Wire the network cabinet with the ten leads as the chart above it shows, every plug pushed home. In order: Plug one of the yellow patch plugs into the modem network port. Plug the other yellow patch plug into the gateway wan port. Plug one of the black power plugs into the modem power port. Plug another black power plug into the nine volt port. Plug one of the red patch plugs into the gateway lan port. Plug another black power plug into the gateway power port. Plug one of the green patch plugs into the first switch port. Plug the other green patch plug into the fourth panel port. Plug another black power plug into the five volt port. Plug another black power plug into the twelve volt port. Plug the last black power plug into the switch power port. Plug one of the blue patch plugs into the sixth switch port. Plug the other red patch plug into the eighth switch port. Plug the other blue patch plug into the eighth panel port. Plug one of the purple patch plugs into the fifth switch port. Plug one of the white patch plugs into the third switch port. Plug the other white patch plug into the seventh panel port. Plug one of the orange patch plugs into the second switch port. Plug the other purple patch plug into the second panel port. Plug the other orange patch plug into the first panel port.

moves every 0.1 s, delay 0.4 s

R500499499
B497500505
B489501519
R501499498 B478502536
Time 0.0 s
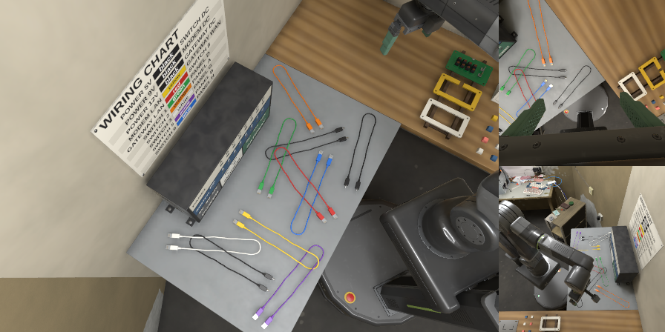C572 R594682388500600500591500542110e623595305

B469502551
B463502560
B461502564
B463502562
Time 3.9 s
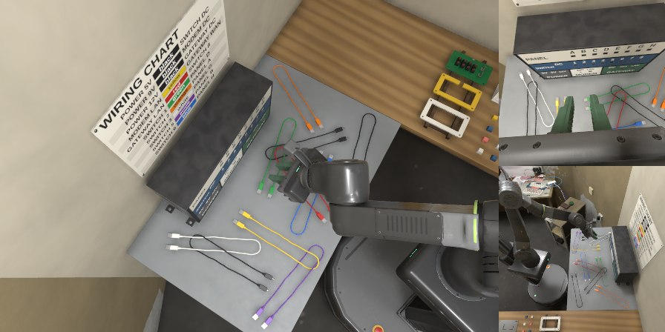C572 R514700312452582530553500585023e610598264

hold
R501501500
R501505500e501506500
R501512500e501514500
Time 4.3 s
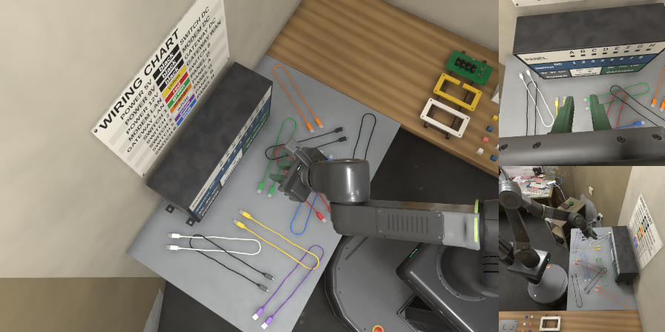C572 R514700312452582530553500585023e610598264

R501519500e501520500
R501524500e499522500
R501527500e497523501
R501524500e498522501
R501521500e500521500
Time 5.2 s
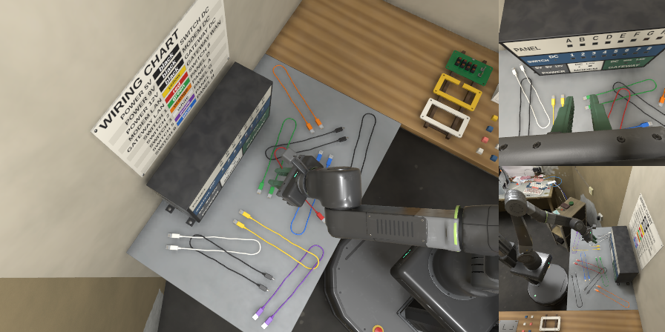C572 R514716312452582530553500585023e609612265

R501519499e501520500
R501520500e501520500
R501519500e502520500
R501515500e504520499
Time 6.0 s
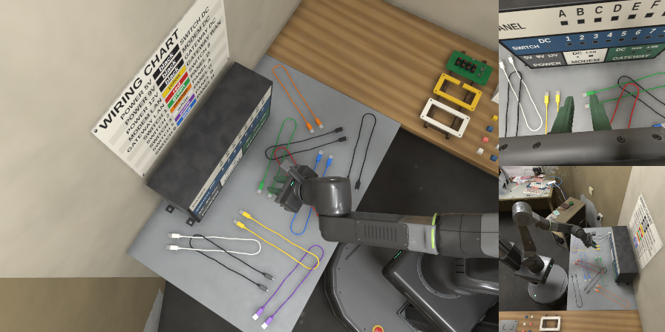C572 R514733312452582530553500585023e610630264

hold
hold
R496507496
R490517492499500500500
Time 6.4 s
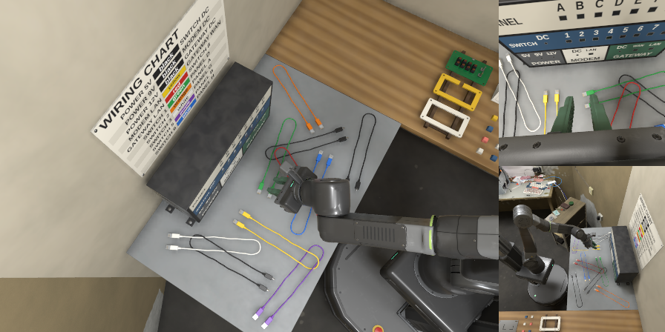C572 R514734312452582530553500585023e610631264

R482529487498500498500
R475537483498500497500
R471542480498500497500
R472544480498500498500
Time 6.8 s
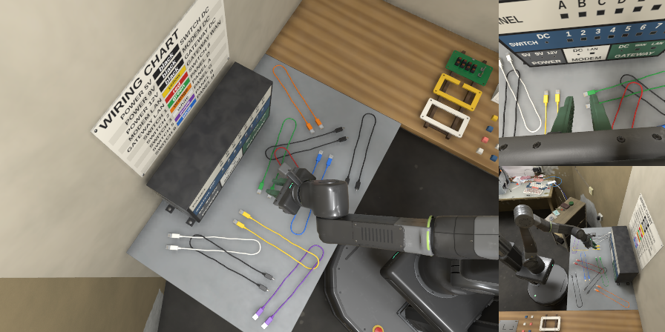C572 R511739310452583530553500585023e607633264

R478542483
R484538487499500500500
R492530493
R498521498
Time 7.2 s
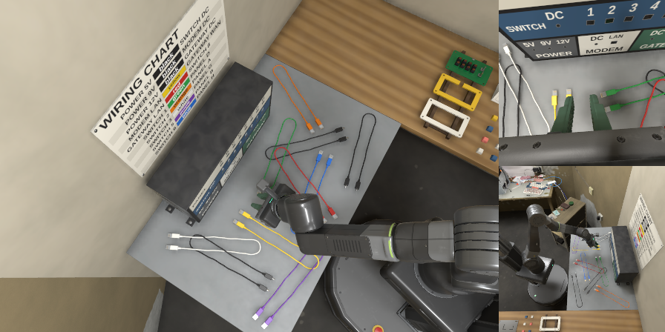C572 R499757302456585527553500585023e588641264

R501511500500499500500
hold
hold
hold
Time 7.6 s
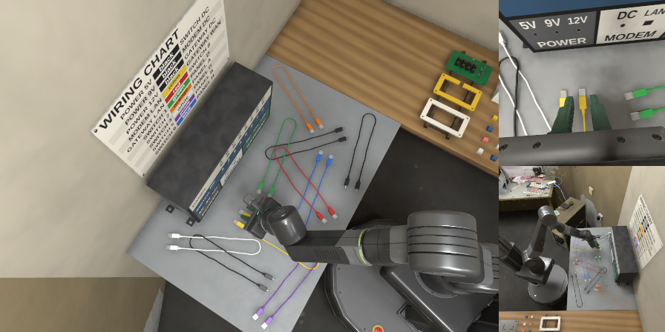C572 R495769299456586527553500585023e577649265

hold
R501506500500501500500
R501513500499501499500
R502517500
R501515500500501499500
R501508500
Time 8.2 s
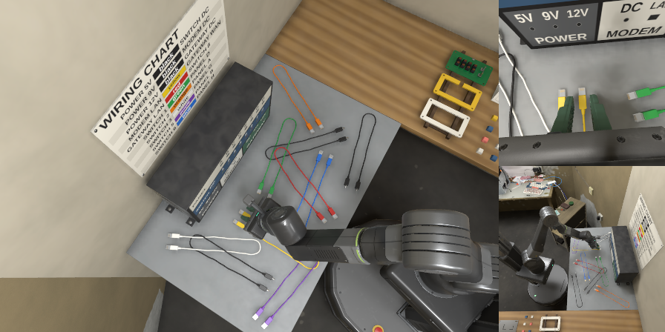C572 R495770299456586527552500585023e576650266

R501502500
hold
R501499500499500500477
hold
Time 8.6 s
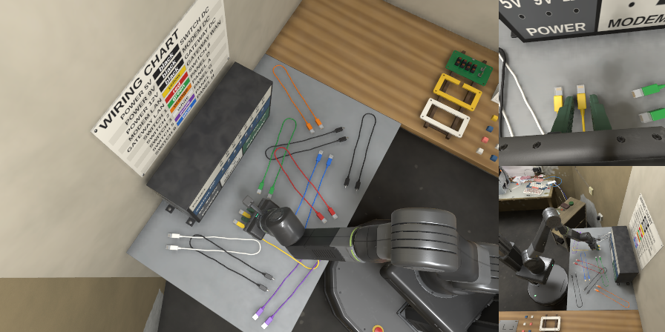C572 R495777299458587527554500584023e572653267

hold
hold
hold
hold
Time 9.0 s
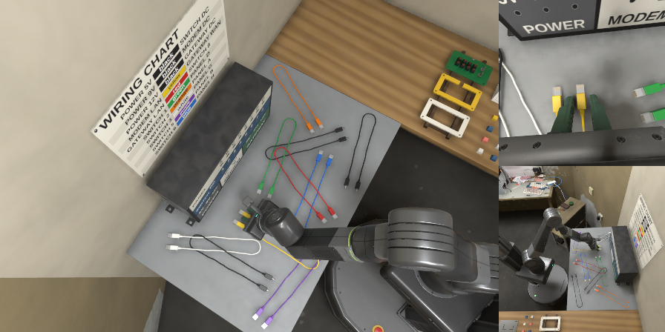C572 R495777299458587526554500584023e572653267

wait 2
R501489501
R502478503
R505469515
R507466530501500500500
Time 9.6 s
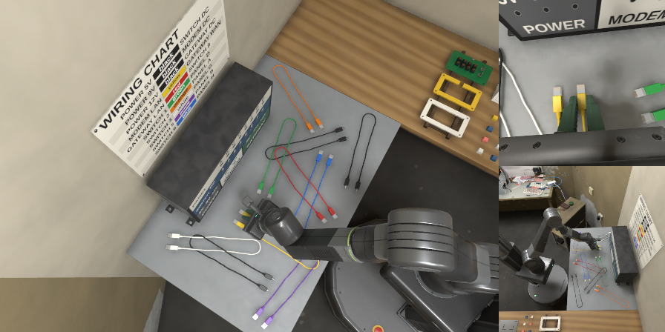C572 R495777299458587526554500584012e572653267

R509472545501499501500
R510480554
R509487552
R506492543501500500500
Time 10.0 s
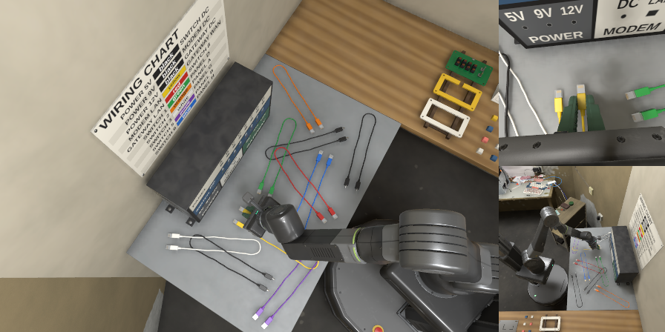C572 R496767304458587526554501584012e579647267

R497502531
R488511521
R485511514
R487506509
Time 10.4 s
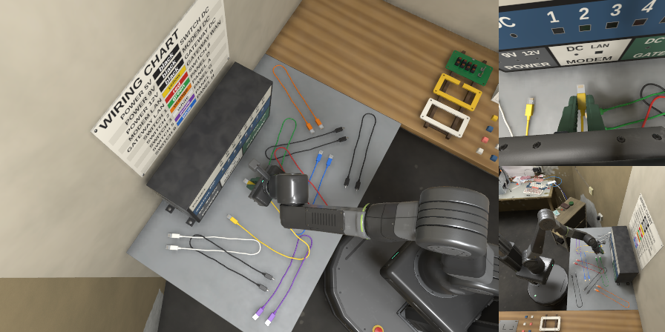C572 R500760325457586526553501585012e583646276

R493501505
hold
hold
hold
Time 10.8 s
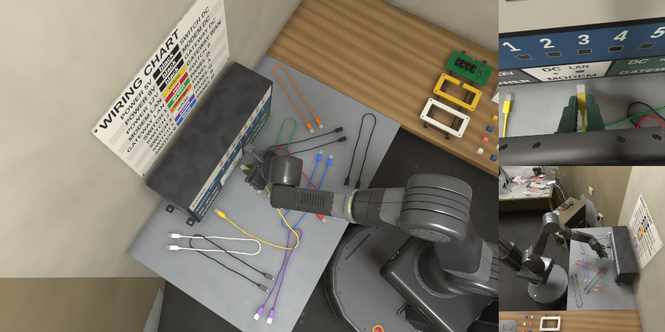C572 R494764334457586527553500585012e577652281

R499500501500500501500
R496500503
R494500504
R494499504
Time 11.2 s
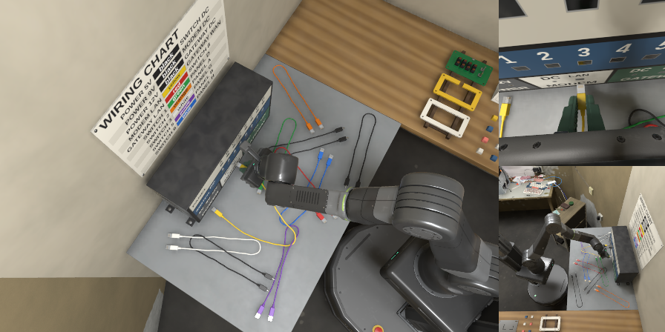C572 R494764334457586527553500585012e577652281

R494498504
R494499504
R493499505
R493499505
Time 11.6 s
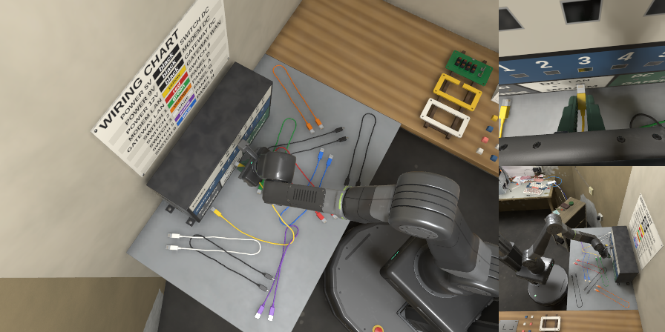C572 R491764336456586527553500585012e575654282

R492499505
R492499505
R495499503
hold
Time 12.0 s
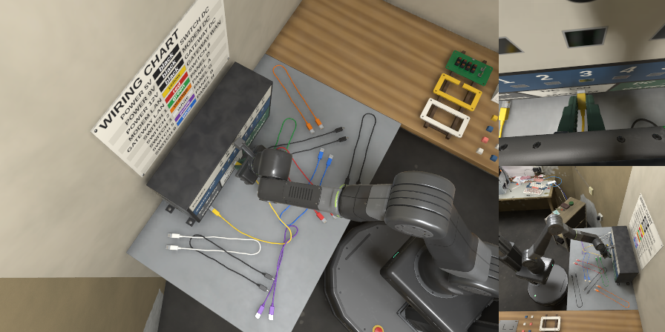C572 R489764337457586526553500585012e574655282

R498499501
R502499499
R503499499
hold
hold
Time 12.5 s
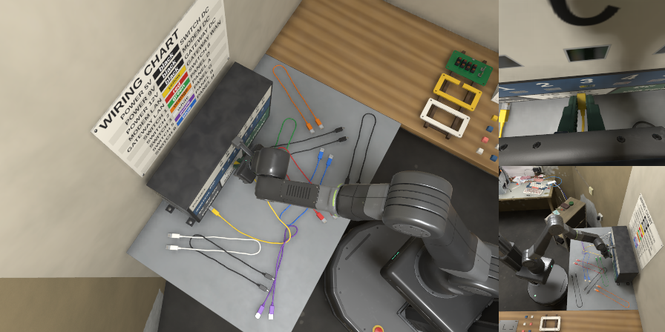C572 R489764337457587526553500585012e574655283

R502499499500500500511
hold
hold
hold
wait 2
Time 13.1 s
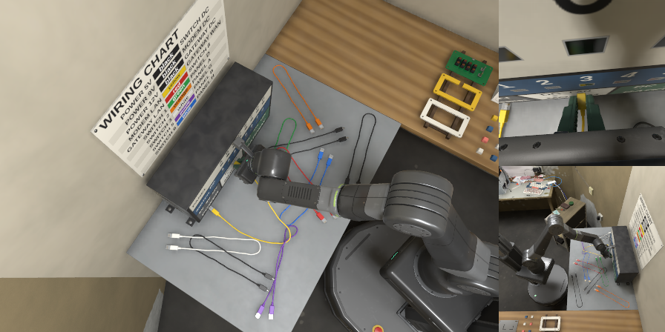C572 R489764337456586527553500585012e574655282

R503495498
R506488495
R504484486
R496485473500501500500
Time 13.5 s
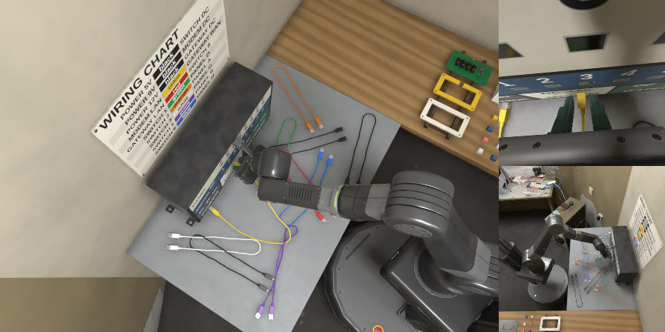C572 R489764337456586527553500585023e574655282

R485492461500503500500
R477500455500506500500
R473505454500508500500
R471506455500508500500
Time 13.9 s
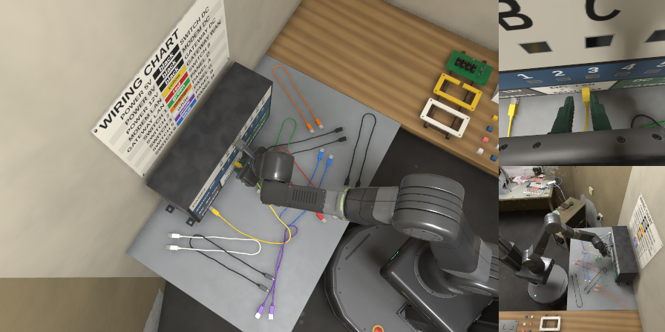C572 R489759331456586527553500585023e577651278

R474509459500506500500
R480515467
R488518479500501501500
R495518490
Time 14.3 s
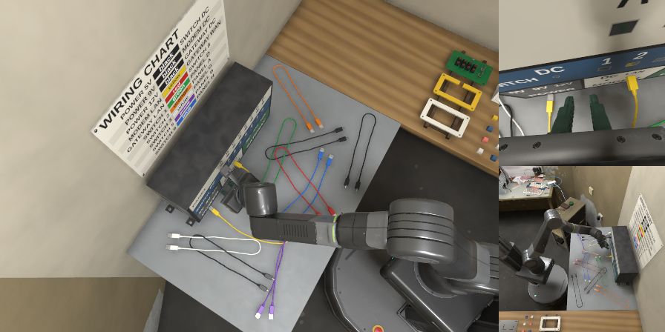C572 R477760311460586532562500578023e570655268

R499513497499500500500
R501506499
R501501500500500500500
hold
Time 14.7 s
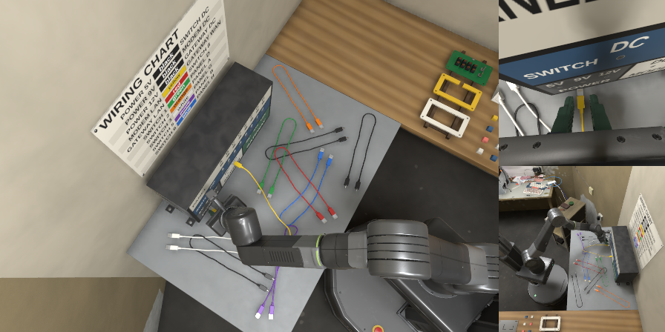C572 R471768301461586533564500576023e564661263

hold
R501506500
R501513500499500499500
R501517500
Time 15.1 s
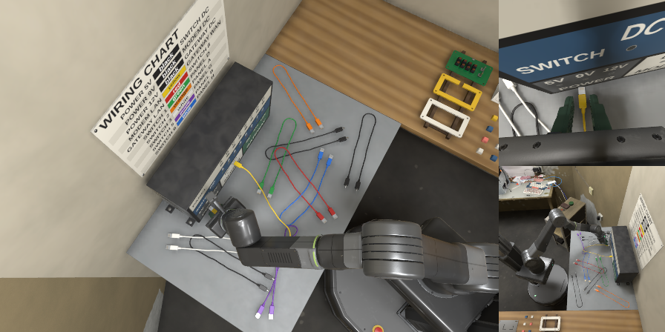C572 R471769301461586533564500576023e563662263

R501514500
R501509500
hold
hold
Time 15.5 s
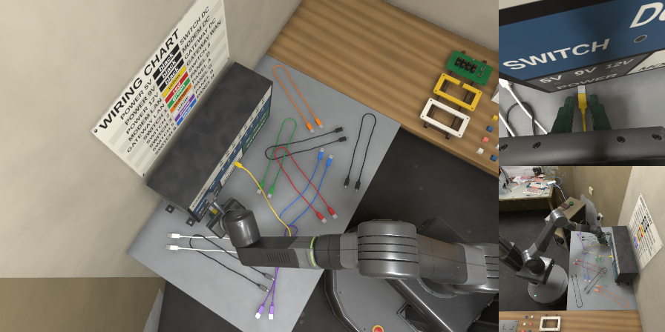C572 R471774301462587532565500576023e561665264

R502498500500500500477
hold
R501499500
hold
hold
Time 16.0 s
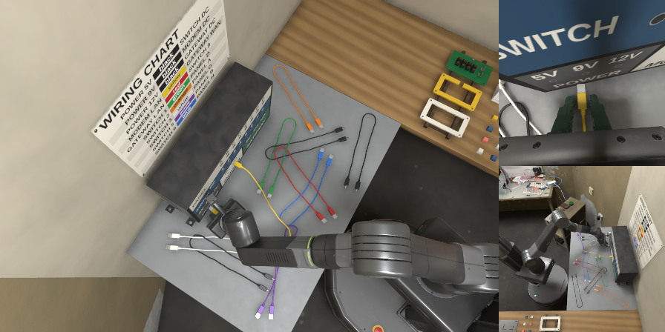C572 R471777301462587532565500576023e560666264

hold
hold
hold
hold
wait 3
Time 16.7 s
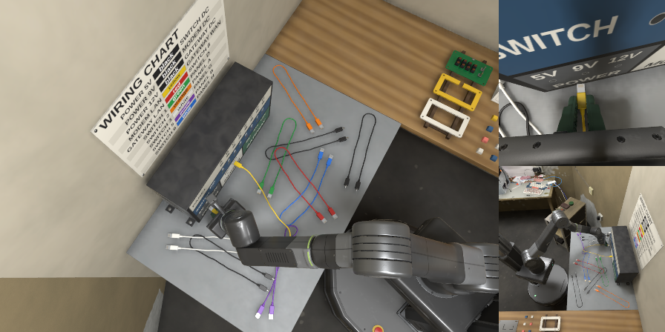C572 R471777301462587532565500576012e560666264

R501490500
R503480502
R510469508
R520465515
R532470524500499500500
R539478532500498500500
R542483536500497500500
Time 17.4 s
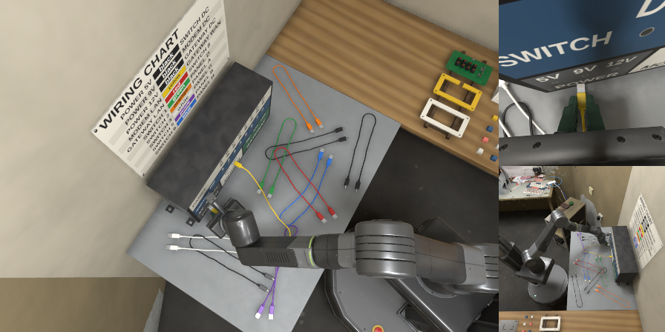C572 R471772302462587532564500576012e564661264

R543485537500496500500
R541488539500496500500
R539492542500496500500
R535496545501496500500
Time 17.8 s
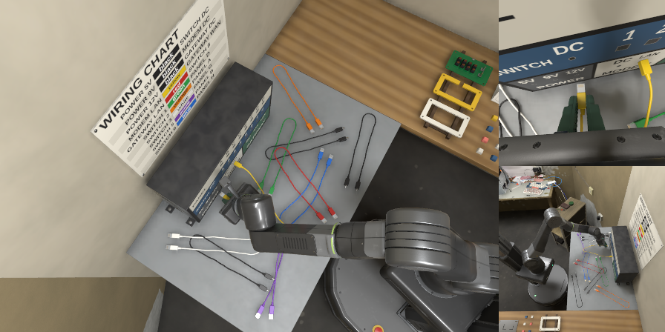C572 R485760313461587531563500578012e576650270

R533499547501496500500
R530502548501497500500
R527504547500497500500
R521505542500498500500
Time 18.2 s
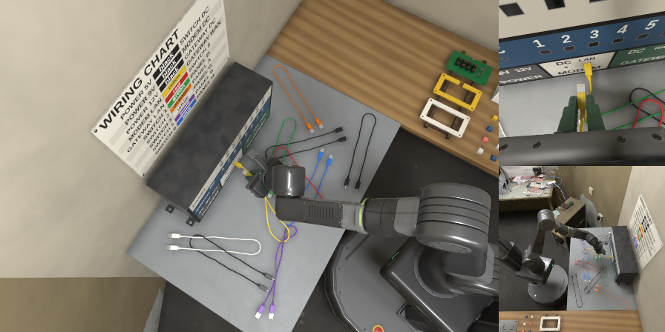C572 R502756330459586528557501582012e586645278

R513507534
R501511523
R490514515
R486510511
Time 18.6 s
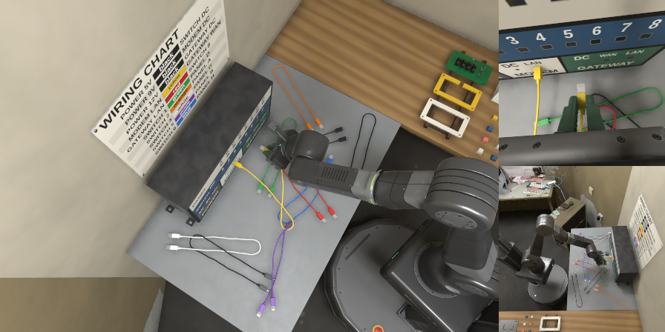C572 R515758353457586526553501585012e590645289

R488505508
R493501504
hold
hold
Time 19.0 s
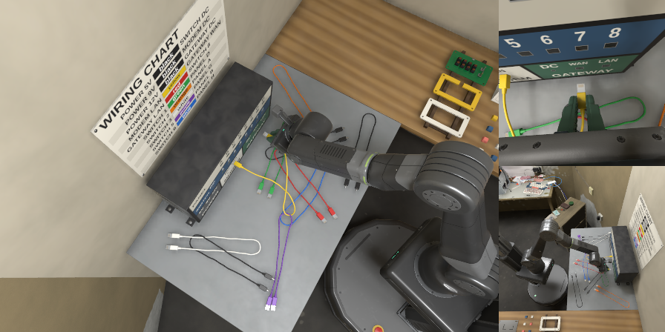C572 R513763361457586527553500585012e586651295

hold
hold
hold
R501499499
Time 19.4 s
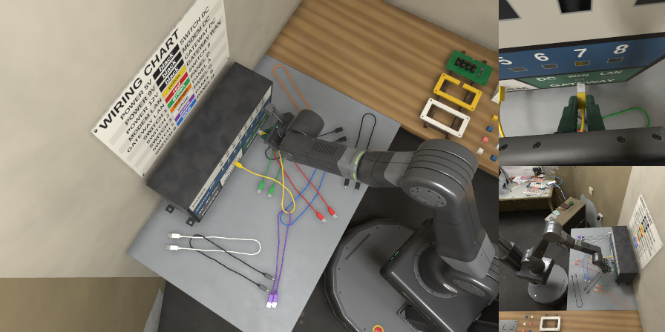C572 R511763362457586527553500585012e584652295

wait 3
R498500501501499501500
R495501503
R494501504501499501500
R494500504
R494498504
R492499504
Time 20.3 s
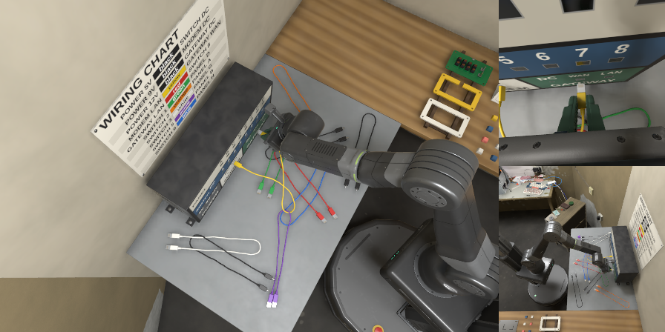C572 R510764362456586527553500585012e584653296

R492499505
R492499505
R491500505
R492500504
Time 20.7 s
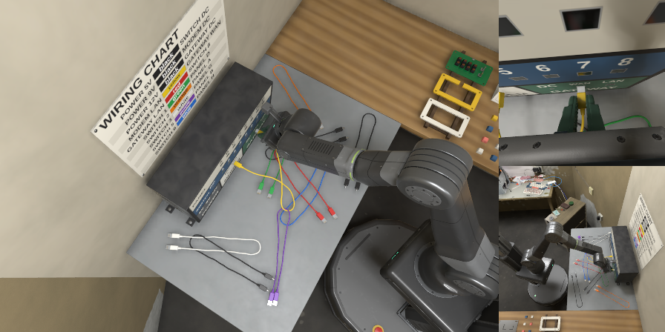C572 R507764364456586527552500585012e582654297

hold
hold
R497500502
R500500500
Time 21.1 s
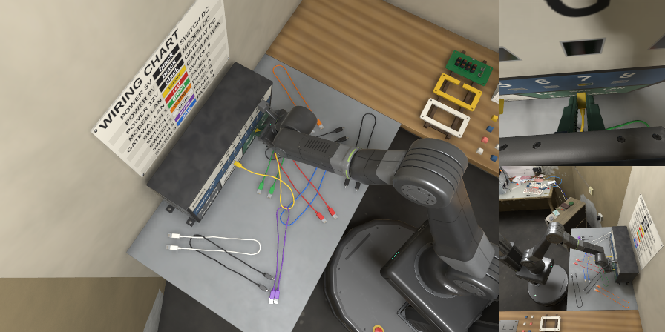C572 R506764365457586527552500585012e581655297

R501500499
hold
hold
R500499499500500500511
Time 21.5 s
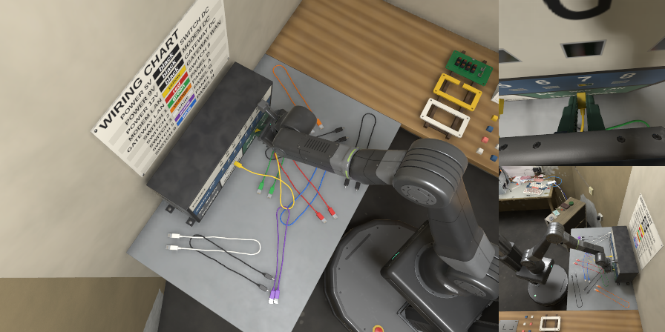C572 R506764365456586527552500585012e582655297

hold
hold
hold
hold
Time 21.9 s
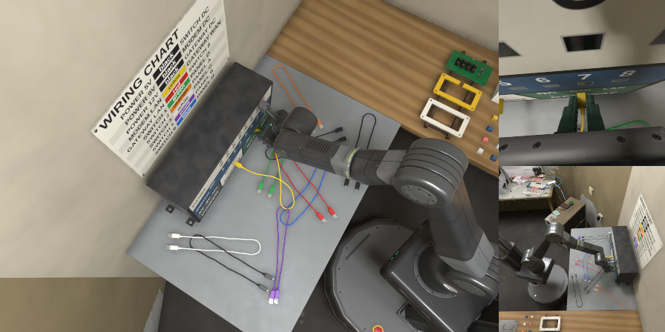C572 R506764365456585528552500585012e582655297

hold
R503495498
R507488495
R510481484500498500500
R511479469500495500500
